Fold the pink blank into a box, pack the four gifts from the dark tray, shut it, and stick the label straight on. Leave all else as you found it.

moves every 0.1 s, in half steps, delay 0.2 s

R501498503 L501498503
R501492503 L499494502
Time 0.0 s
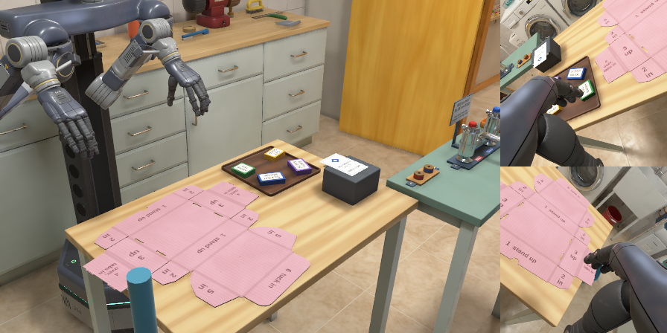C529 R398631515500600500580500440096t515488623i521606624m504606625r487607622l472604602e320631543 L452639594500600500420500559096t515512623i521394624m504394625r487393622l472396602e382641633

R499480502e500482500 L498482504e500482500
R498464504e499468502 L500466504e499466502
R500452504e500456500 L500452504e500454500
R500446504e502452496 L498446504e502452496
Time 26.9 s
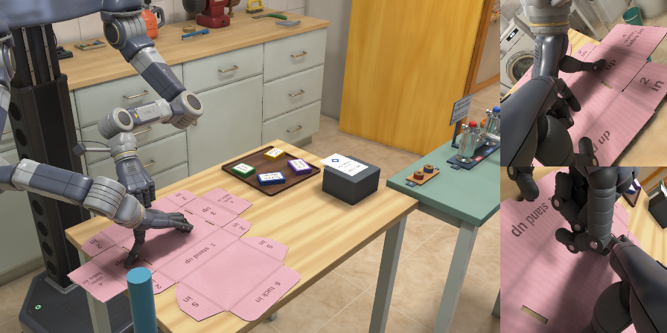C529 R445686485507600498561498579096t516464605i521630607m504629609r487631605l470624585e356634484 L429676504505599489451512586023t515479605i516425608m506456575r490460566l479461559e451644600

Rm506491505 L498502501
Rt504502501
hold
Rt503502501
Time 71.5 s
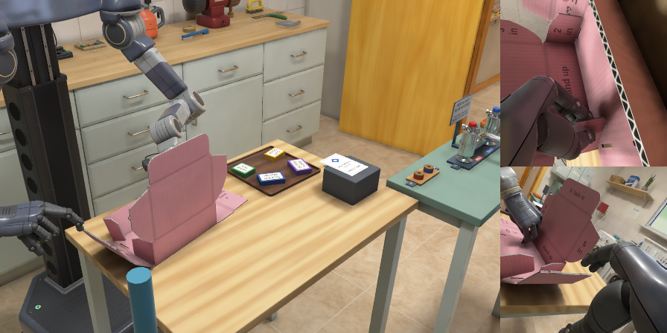C529 R403655454550583524582445517088t515495624i524598626m506598625r490540566l479539560e319645497 L467678509563575480530501595000t514464624i524451625m506455623r490457556l478458551e451649619

R503500500
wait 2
R483534508507518512500
R468568517514536522500e472538565
R474568528514538522500
R491552537511534517500
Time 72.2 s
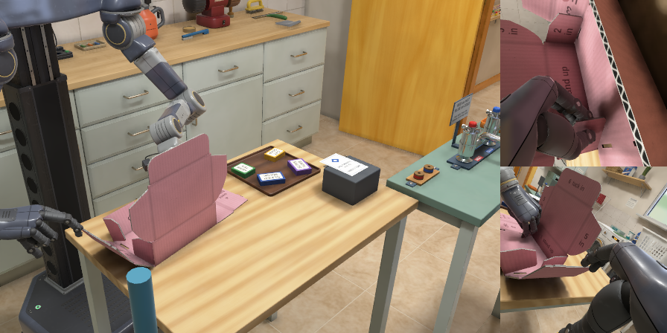C529 R400660455547585523586450507088t515495624i524598626m506599625r490540566l479539560e318646500 L467678509563575480530500595000t514464624i524451625m506455623r490457556l478458551e451649619

R515526549507526509500
R534500557505518504500
R540484558503514500500
R540476555503512498500
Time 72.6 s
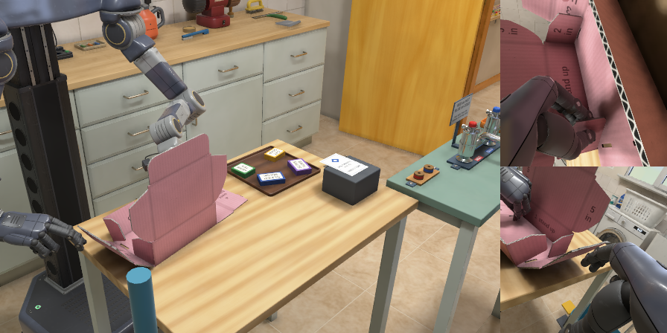C529 R400669464544588519590459483088t515495624i524598626m506599625r490540566l479539560e316656517 L467678509563575480530500595000t514464624i524451625m506454623r490457556l478458551e451649619

R540474555502512496500
R541478557502512496500e560528568
R541486557502510496500e573526578
R544498557502508496500e571516582
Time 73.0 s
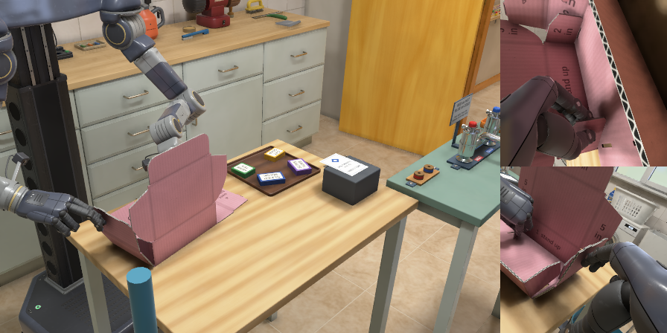C529 R409663477547587516586458473088t515495624i523598626m506599625r490540566l479539560e323662530 L467678509563575480530500595000t514464624i524451625m506455623r490457556l478458551e451649619

R544510557500506497500i501501499
R540516555500506497500
R527512535
Ri502500500
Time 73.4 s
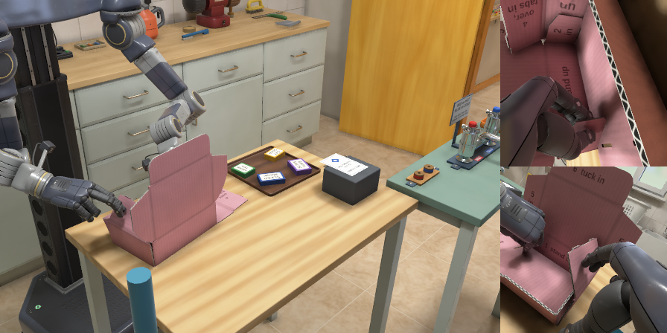C529 R418663489551585513583455466088t515495624i523598625m506599625r490540566l479539560e339666548 L467678509563575480530500595000t514464624i524451625m506454623r490457556l478458551e451649619

R503504500498498501500
hold
Ri502499501
Rt500504500i501493501m500496500
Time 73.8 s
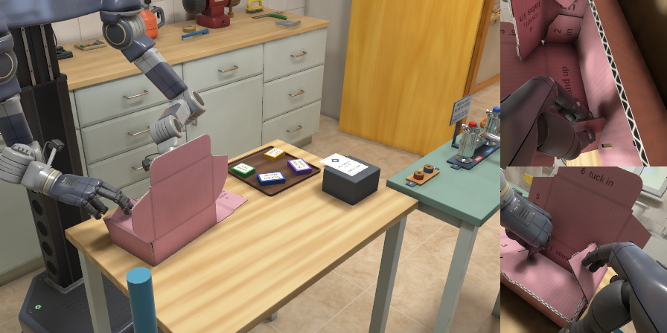C529 R420664492552585512582455466089t515495624i523600625m506599625r490540566l479539560e344665556 L467678509563575480530500595000t514464624i524451625m506455623r490457556l478458551e451649619

R506504501499498498500t500512500i501486501m500488500
R510506503498498497500t500512500m500488500
R510508503498500497500t499511500i500487500m500488500
R510508500496500498500t499498500i500488500m500488500
R510508500496498498500i500488500m500488500
